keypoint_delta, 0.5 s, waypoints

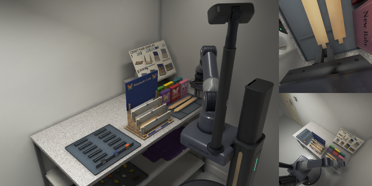R 434 994 1807, -7 99 -7, -70 0 72, 12. Base. Camera 1821, -1 46 89, 100 2 0

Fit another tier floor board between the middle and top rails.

R489423489497500503503500497 B500500500
